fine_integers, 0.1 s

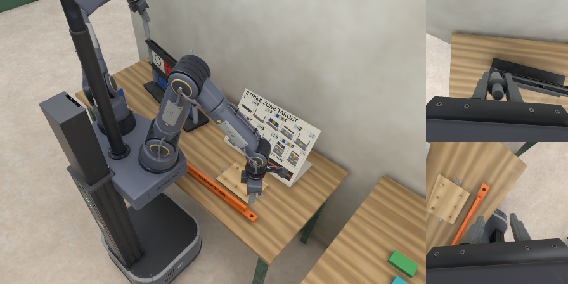R 171 -526 270, 0 1 -100, -78 -62 0, 46. L 552 515 435, 35 -1 -94, -2 -100 0, 27. Base. Camera -383 -868 1227, 49 47 -73, 69 -73 -1
17084,-52604,27021,-28243,13655,95,4620,55187,51483,43514,30835,-282,5589,2716,0,0,0

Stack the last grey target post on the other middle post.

17072,-52601,27027,-28231,13650,102,4620,55394,51437,43225,30833,-283,5583,1760,-1,0,1
